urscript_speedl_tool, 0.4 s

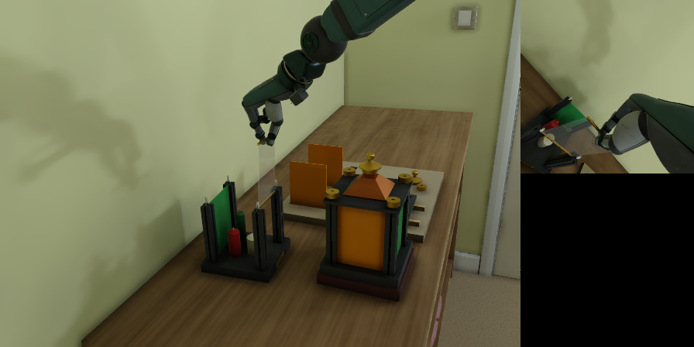R -8 296 890, 1 97 25, -88 -11 46, 0, tips 16 37 125, 18 50 125, 6 45 62. Base. Camera 1353, -2 38 92, 100 6 0

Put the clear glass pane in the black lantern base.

speedl(in_tool([0.001, -0.002, 0.020, 0.00, 0.00, 0.00]), a=5)
rq_move(255)
set_thumb([0.000, 0.000, 0.000])
set_index([0.000, 0.000, 0.000])
set_middle([0.000, 0.000, 0.000])
set_base([0.000, 0.000, 0.000])
